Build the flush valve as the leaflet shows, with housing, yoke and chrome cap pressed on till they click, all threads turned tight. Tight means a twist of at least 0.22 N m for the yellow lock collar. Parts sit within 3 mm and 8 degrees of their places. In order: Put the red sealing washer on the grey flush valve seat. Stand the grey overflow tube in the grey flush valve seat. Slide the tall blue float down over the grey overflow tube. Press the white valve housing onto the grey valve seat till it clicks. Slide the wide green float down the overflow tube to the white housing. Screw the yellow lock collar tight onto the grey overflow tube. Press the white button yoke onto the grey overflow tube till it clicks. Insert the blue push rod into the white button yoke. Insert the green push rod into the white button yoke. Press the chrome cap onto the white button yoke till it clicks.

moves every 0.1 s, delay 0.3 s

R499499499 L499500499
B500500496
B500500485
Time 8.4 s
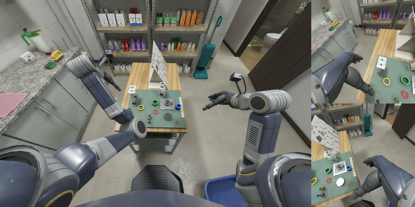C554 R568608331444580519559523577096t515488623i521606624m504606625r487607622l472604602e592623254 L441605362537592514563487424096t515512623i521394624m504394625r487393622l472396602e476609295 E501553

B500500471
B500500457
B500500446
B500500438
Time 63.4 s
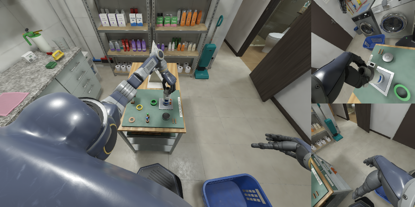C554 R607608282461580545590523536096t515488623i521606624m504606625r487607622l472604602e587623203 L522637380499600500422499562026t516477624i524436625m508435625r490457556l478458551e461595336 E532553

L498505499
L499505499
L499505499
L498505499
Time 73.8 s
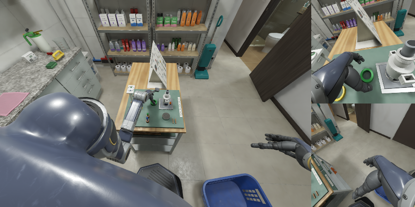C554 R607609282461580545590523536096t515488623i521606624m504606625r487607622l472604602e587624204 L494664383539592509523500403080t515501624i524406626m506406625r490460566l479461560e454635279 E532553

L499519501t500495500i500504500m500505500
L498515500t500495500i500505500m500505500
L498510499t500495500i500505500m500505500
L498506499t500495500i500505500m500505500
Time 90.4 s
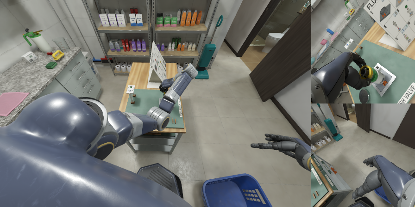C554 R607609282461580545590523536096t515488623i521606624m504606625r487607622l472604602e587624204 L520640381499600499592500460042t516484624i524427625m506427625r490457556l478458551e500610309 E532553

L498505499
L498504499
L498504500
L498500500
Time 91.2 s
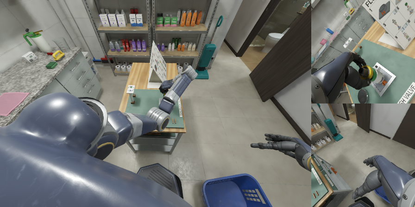C554 R607609282461580545590523536096t515488623i521606624m504606625r487607622l472604602e587624204 L520643381499600499592500460042t516484624i524427625m506427625r490457556l478458551e500611308 E532553

hold
L498502499501504500500t501472494i499514497m500514496
L498503499501511499500t501471493i499515496m500514495
L498503500500527499500
L498503501500543500500t501470493
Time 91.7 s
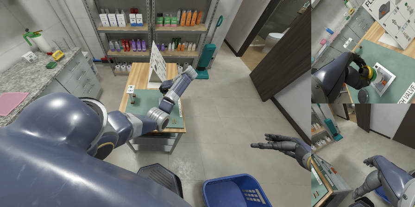C554 R607609282461580545590523536096t515488623i521606624m504606625r487607622l472604602e587624204 L520643381499600499591500460042t516484624i523427625m506427625r490457556l478458551e500611308 E532553

L499503501500550500500i498514497
L499503500500551500500
L499503500500551500500
L499503500500551500500
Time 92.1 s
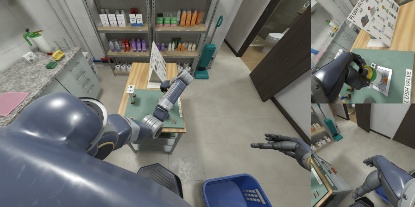C554 R607609282461580545590523536096t515488623i521606624m504606625r487607622l472604602e587624204 L521643382500600500555500416042t515484624i524428625m506427625r490457556l478458551e489622301 E532553

L499503500500551500500
L499503500500551499500
L499503499500552499500
L499503499500552500500
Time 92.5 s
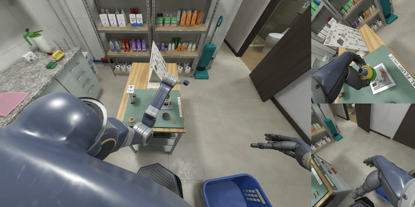C554 R607609283461580545590523536096t515488623i521606624m504606625r487607622l472604602e587624204 L521643382499600500480500402042t515484624i524428625m506427625r490457556l478458551e479628297 E532553

L499503499500551500500
L499503499500551499500t503470493
L499503499500552499500
L499503499500552500500
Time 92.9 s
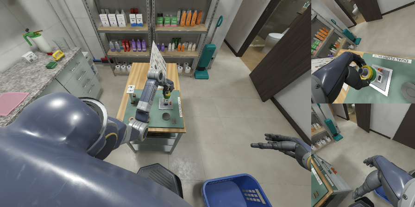C554 R607609283461580545590523536096t515488623i521606624m504606625r487607622l472604602e587624204 L522643382499600500423499436042t515484624i524428625m506427625r490457556l478458551e475627302 E532553

L499503498499551500500
L499503498499551499500
L498503498500549499500
L498503498500545500500
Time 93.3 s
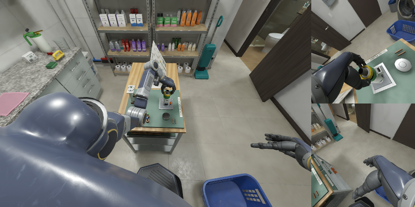C554 R607609282461580545590523536096t515488623i521606624m504606625r487607622l472604602e587624204 L522643381499600501400499509042t516485625i524428625m506427625r490457556l478458551e474618316 E532553

L498503498499531500500
L497502498499513499500
L497502498500503499500
hold
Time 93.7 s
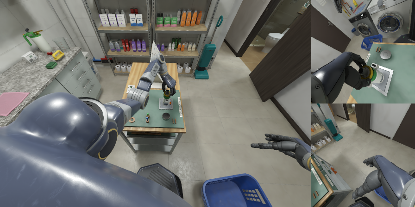C554 R607609282461580545590523536096t515488623i521606624m504606625r487607622l472604602e587624204 L522643381499600500429499570042t517485625i524428625m506427625r490457556l478458551e477600331 E532553

Lt500472493i498513497m500512497
L498502499500501500500t500487498i499506499m500505499
L497501499500503500500t500501500i500499500m500500499
L497501499500500500500t500502500i500499500m500499500
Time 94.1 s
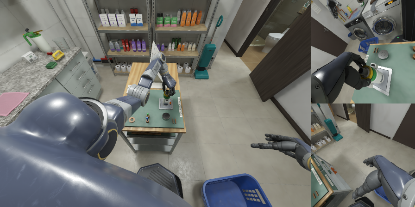C554 R607609282461580545590523536096t515488623i521606624m504606625r487607622l472604602e587624204 L522643381500600500433500575042t517485624i524427625m506427625r490457556l478458551e478597333 E532553

L496500500500495500500t500503500i500498500m500498500
L496499500500482500500t500504500i500497500m500497500
L497499499500466500500t499504500i500492500m500493500r500502502l500501501
L498500499500456500500t499502500i499492500m500493500r500502506l501502505
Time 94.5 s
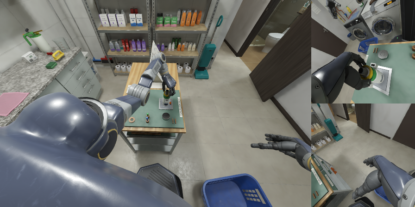C554 R607609282461580545590523536096t515488623i521606624m504606625r487607622l472604602e587624204 L521643381500600500433500575047t517487624i524425625m506425625r490457556l478458551e477596333 E532553

L499500499500453500500t499500500i499495500m500496500r500500505l500501504
L499499499500452500500t499499500i500499500r500500503l500500504
L499499499500451500500i500501500r500500502l500501504
L499500499500451500500l501501504
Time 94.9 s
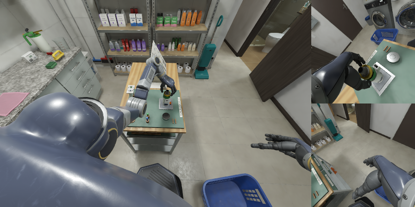C554 R607609282461580545590523536096t515488623i521606624m504606625r487607622l472604602e587624203 L521643381500600500404500530058t516490624i524417625m506417625r490459560l478460554e474610324 E532553

L498500500500451500500i500501500r500500502
L498500500501451500500r500500502
L499500500501451500500l500500501
L499500499500451500500r500500502
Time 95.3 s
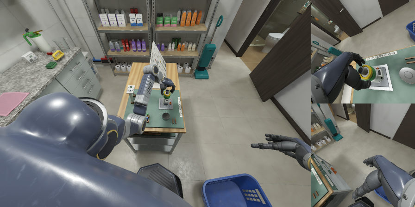C554 R607609282461580545590523536096t515488623i521606624m504606625r487607622l472604602e587624204 L521643381499600499415499448057t515489624i524417625m506417625r490459563l479461559e473625305 E532553

L499500499500451500500
L499500499500451500500r500501501
L499500500500451500500
L498500500500451500500
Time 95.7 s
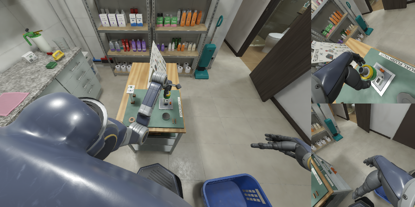C554 R607609282461580545590523536096t515488623i521606624m504606625r487607622l472604602e587624204 L521643381500600500465500406057t515489624i524417625m506417625r490459565l478461560e475628298 E532553

L498500499500451500500
L499500499499451500500
L499500499499451500500
L498499499500462501500
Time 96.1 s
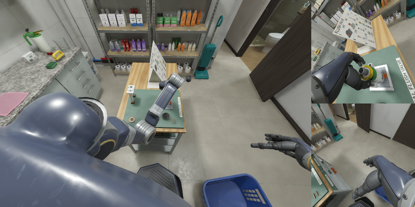C554 R607609282461580545590523536096t515488623i521606624m504606625r487607622l472604602e587624204 L520643381501600500538500408057t515489624i524417625m506417625r490460566l478461560e483625298 E532553

L498499499500482501500
L498500499
hold
hold
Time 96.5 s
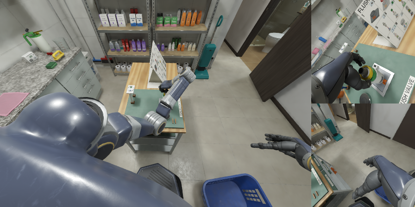C554 R607609282461580545590523536096t515488623i521606624m504606625r487607622l472604602e587624203 L520643381500600500585500447057t515489624i524417625m506417625r490460566l479461560e496615306 E532553

L498500500500502500500t500495500i500505500m500505500
L498500500500503500500
L497501500500503499500t500495500i500505500m500505500
L496501500500502499500t500501500i500505500m500505500
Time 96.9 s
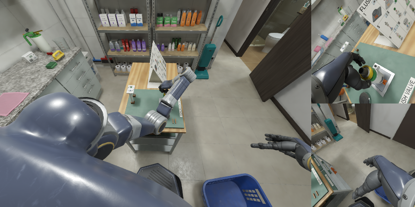C554 R607609282461580545590523536096t515488623i521606624m504606625r487607622l472604602e587624204 L521643381500600500585500448057t515489624i524418625m506417625r490460566l479461560e497614306 E532553

L497500500500502500500i500505500m500505500
L498500500500503500500i500505500m500505500
L498500500500504500500i500505500m500505500
L498500499500508500500i499500500m500505500
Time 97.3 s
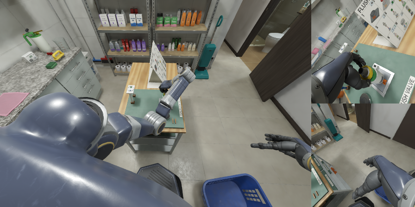C554 R607609282461580545590523536096t515488623i521606624m504606625r487607622l472604602e587624204 L520643382500600500583500444047t516488625i524426625m506425625r490460566l479461560e496615306 E532553

L499501499500524500500t500493499i499503499m500501499
L500501500500540499500t500481497i499508498m500505498r500499498l500500498
L499501500500547499500t501471494i499514497m500510496r500500497l501500497
L499501500500548500500t501471494i499515497m499513496
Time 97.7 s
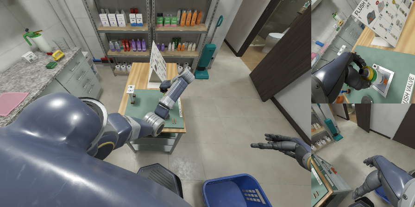C554 R607609282461580545590523536096t515488623i521606624m504606625r487607622l472604602e587624203 L520643382500600500570500429045t516488624i523427625m506429625r490460566l479461560e492619303 E532553

L500501500500548500500t501470494i498517496m499514496r500500497l501499497
L500501500500548500500r500500497
L499501499500548500500l500500498
L499501499500548500500t502470493r499500497l500500498
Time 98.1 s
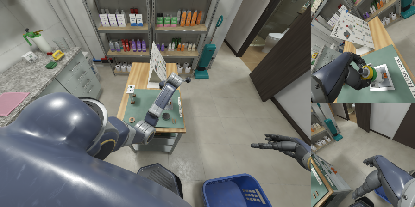C554 R607609282461580545590523536096t515488623i521606624m504606625r487607622l472604602e587624204 L521643382500600500505500400042t515485624i524428625m505429625r491460562l479461556e481627298 E532553

L499502499500548500500
L499502498499548500500r500499497l500499498
L499502498499548500500
L498502498499549500500
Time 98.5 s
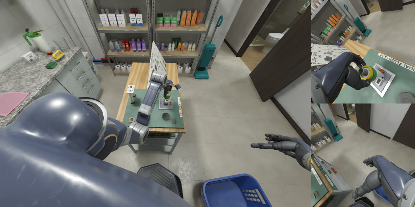C554 R607609282461580545590523536096t515488623i521606624m504606625r487607622l472604602e587624204 L521643382499600500444500417042t516485624i524428625m505429625r490460559l479460554e475628298 E532553

L498502498499549500500t501470493r499499499l500499499
L498502498499549500500
L498503498499549500500
L497503498499548500500r500498499l500500499
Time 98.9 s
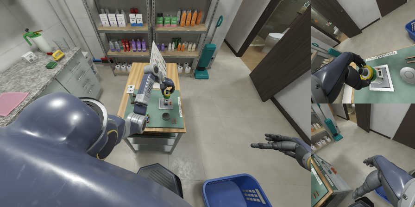C554 R607609282461580545590523536096t515488623i521606624m504606625r487607622l472604602e587624204 L522643382499600501403500476042t516485624i523428625m505429625r490459557l479459552e473623309 E532553

L497503498499546500500
L497503498500543501500
L496502498500529501500
L496502498499512501500
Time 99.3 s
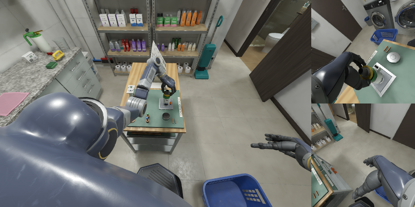C554 R607609282461580545590523536096t515488623i521606624m504606625r487607622l472604602e587624204 L522644381501600500417500555042t516485624i524428625m505429625r490457556l478458551e475605329 E532553

hold
hold
L497502499500501501500t500475495i499514497m501512496
L496501500500502501500t500489499i499506499m500505499
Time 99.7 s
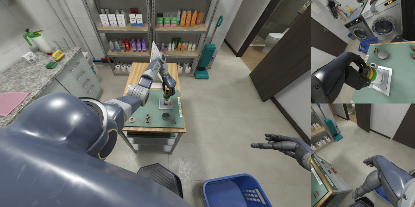C554 R607609282461580545590523536096t515488623i521606624m504606625r487607622l472604602e587624204 L522644381500600500434500575042t516485624i524428625m505429625r490457556l478459551e477596334 E532553

L496500500500498501500t500501500i500499500m499500500
L496500499500491501500t500502500i500498500m499499500
L496500499500477501500t500503500i500497500m500498500
L497500499500463500500t501504500i500497500m500497500
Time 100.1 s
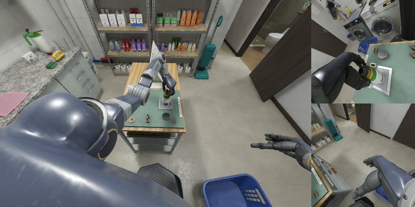C554 R607609282461580545590523536096t515488623i521606624m504606625r487607622l472604602e587624204 L521643381500600500434500575044t515486624i524427626m505428625r490457556l478459551e477596334 E532553

L498500499500455500500t500505500i499492500m501491500r500502504l500501503
L498500499499452500500t500501500i500494500m501491500r500501503
L498499499500451500500t499499500m501494500r500502507l501502506
L499499499500451500500m500499500r500500504
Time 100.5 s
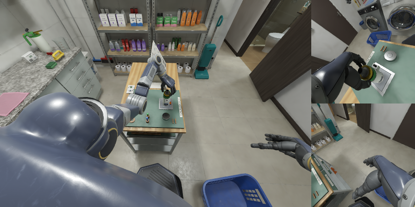C554 R607609282461580545590523536096t515488623i521606624m504606625r487607622l472604602e587624203 L521643381500600501406499534054t516491624i524421626m505422626r490457557l478459551e473611323 E532553

L499500499500451500500t500498500m500501500r500500504l500500503
L498500500500451500500t500499500r500500502l500500502
L498500500500452500500r500500502
L499500499500452500500
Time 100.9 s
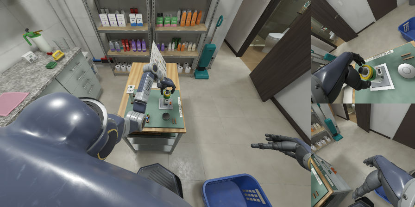C554 R607609282461580545590523536096t515488623i521606624m504606625r487607622l472604602e587624203 L521643381499600500409499460057t515489624i524418626m506417626r490459563l478461557e472624308 E532553

L499500499500451500500r500501501l501500501
L499500500500451500500r500501501
L499500500500451500500
L499500499500451500500
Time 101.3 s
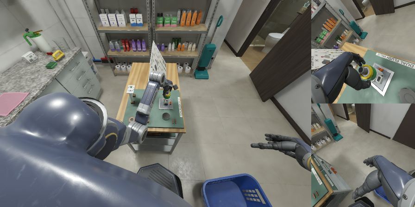C554 R607609282461580545590523536096t515488623i521606624m504606625r487607622l472604602e587624204 L521643381500600500461499408056t515489624i524418626m506417626r490459565l478461559e475628298 E532553

L498500499500451500500
L498500499499450501500
L498500499499450501500
L499500499500452500500
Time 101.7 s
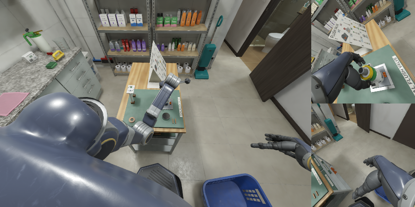C554 R607609282461580545590523536096t515488623i521606624m504606625r487607622l472604602e587624204 L521643381501600500525500403056t515489624i524418626m506417626r490460566l479461559e481627298 E532553

L499499499500468500500
hold
L497500499500498500500
hold
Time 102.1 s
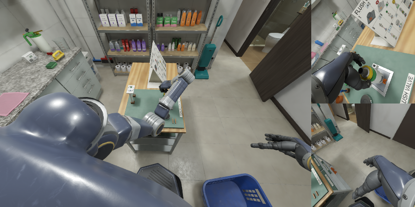C554 R607609282461580545590523536096t515488623i521606624m504606625r487607622l472604602e587624204 L521643381500600500583500444056t515489624i524418626m506417626r490460566l479461559e494617305 E532553

hold
hold
L499500499
hold
L499500499
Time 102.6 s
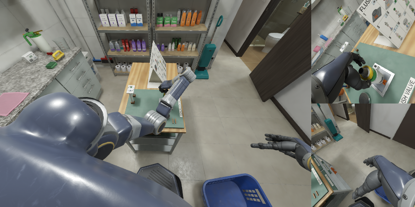C554 R607609282461580545590523536096t515488623i521606624m504606625r487607622l472604602e587624204 L520643381500600500585500448056t515489624i524418626m506417626r490460566l479461559e496615306 E532553

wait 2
L498500499500502500500t500498500i500502500m500503500
L497501500500503500500t500495500i500505500m500505500
L497501500500503500500m500505500
L497500500t500496500i500505500m500506500
L497500500500502500500t500501500i500506500m500506500
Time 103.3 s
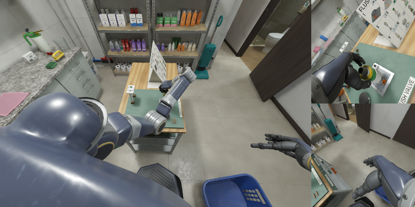C554 R607609282461580545590523536096t515488623i521606624m504606625r487607622l472604602e587624204 L521643381500600500584500446054t515488624i524419626m506419626r490460566l479461559e496615306 E532553

L498500500500503500500i500506500m500506500
L498500499500504499500i500506500m500501500
L498500499500508499500t500494499i500503499m500502499
L499501500500524500500t500482497i499507498m500507497r500500498l500500498
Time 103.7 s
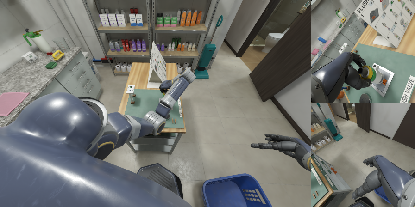C554 R607609282461580545590523536096t515488623i521606624m504606625r487607622l472604602e587624204 L520643382500600500582500443046t516487625i524426626m506426626r490460566l479461559e495616306 E532553

L499501500500540500500t501472495i498512497m500512496r500500497
L499501500500546500500t501470494i498514497m500513496r500500497l501500497
L499501500500548500500t501470493i498516496m500515495r500500497
L499501500500548500500r500500497l501499498
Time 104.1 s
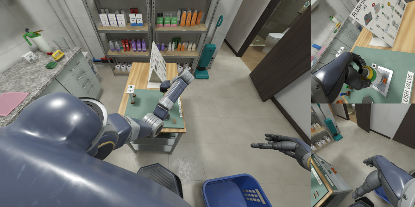C554 R607609282461580545590523536096t515488623i521606624m504606625r487607622l472604602e587624203 L520643382500600500570500429044t516486624i524428625m506427625r490460565l479461559e492619303 E532553

L499501500500548500500r500500497l500500498
L499501499500548500500r500500497l500500498
L499501499500548499500
L499502499499548499500r500499497l500499498
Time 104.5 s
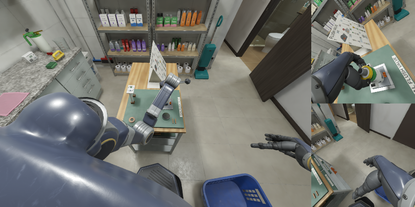C554 R607609282461580545590523536096t515488623i521606624m504606625r487607622l472604602e587624204 L521644382500600500505500400042t516485624i524428625m506428625r490460561l479461556e480627298 E532553

L499502499499548500500
L499502499500548500500
L499502499500548499500r499499499l500499499
L499502499499548499500
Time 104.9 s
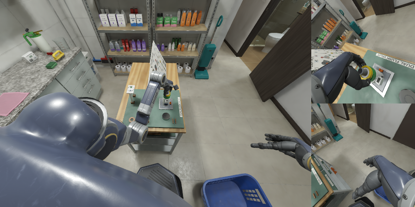C554 R607609282461580545590523536096t515488623i521606624m504606625r487607622l472604602e587624204 L522644382499600500437500423042t516485624i524428625m506428625r490460558l479460553e474627300 E532553

L498502499499549500500
L498502499500549500500m499514496r500498499l500499499
L498503499500548500500
L498503498499546500500
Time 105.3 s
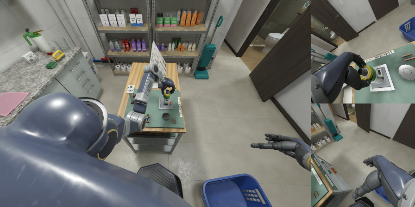C554 R607609282461580545590523536096t515488623i521606624m504606625r487607622l472604602e587624204 L522644381500600500400500495042t516485624i523428625m506428625r490458556l478459552e473617317 E532553

L498503498499543500500
L498502499500529500500
L498502499
L498503498500502501500
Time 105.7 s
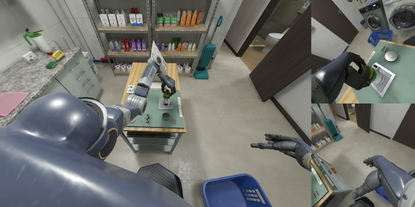C554 R607609282461580545590523536096t515488623i521606624m504606625r487607622l472604602e587624204 L522644381500600500421500562042t517485624i523428625m505428625r490457556l478458551e476600332 E532553

hold
hold
L498502500499501500500t499474494i499513497m500512496
L498501500499502500500t499489499i500505499m500505499
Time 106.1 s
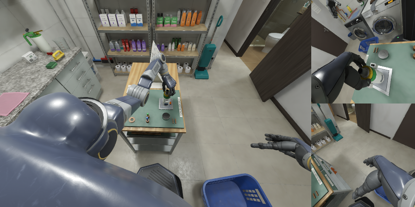C554 R607609282461580545590523536096t515488623i521606624m504606625r487607622l472604602e587624204 L522644381500600501434500575042t517485624i523428625m505428625r490457556l478458551e477597334 E532553

L498500500500499501500t500501500i500499500m500499500
L497500499500492501500t500502500i500498500m500498500
L497500499500476501500t500503500i499497500m500497500
L498500499500462500500t500504500i499497500m500497500
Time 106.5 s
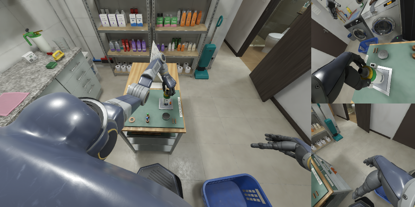C554 R607609282461580545590523536096t515488623i521606624m504606625r487607622l472604602e587624204 L522644381501600500435501576043t517486624i524428625m505428625r490457556l478458551e477596334 E532553

L498500499500455500500i500492500m500493500r500502504l501502503
L498499499500453500500t499501500r500501503l500501503
L499499499500452500500t499499500i500496500m501496500r500502507l500501503
L499500499500452500500r500501504l501503503e505526465
